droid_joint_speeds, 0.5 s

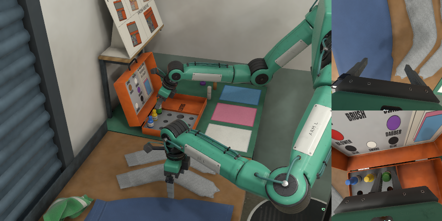R joints 37 -5 -22 60 0 -74 22, 763 -76 79, 42 0 -91, 0 -100 1, 25. L joints 22 53 -31 99 56 -92 26, 522 419 115, 0 0 -100, 0 -100 0, 110. Torso joints 771. Base. Camera 251 1264 999, 28 -78 -55, -95 -32 -3

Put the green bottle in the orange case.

[0.00, 0.00, 0.00, -0.05, 0.00, 0.05, 0.00, 0.82, 0.00, 0.00, 0.00, 0.00, 0.00, 0.00, 0.00, 0.00, 0.000, 0.000, 0.000, 0.000]
